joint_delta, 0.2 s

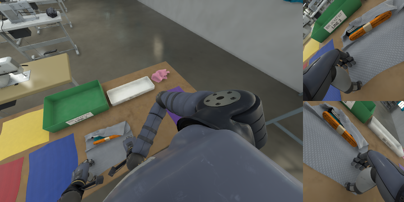R joints 45 15 -115 117 4 -106 123, 270 -15 21, -1 0 -100, 98 -17 -1, 50, tips 15 15 125, 21 79 126, 3 80 126, -12 80 122, -28 82 110. L joints 5 61 -65 128 -9 -58 74, 308 204 21, -1 0 -100, -98 18 1, 50, tips 15 -14 124, 21 -79 125, 4 -80 125, -13 -80 121, -28 -81 109. Torso joints 800. Base. Head -40 56. Camera 105 -45 699, 43 -36 -83, -64 -77 0

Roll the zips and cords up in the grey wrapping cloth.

R495498499490496506501501t500500500i500500500m500500500r500500500l500500500 L497494499489494506502501t500500500i500500500m500501500r500500500l500500500
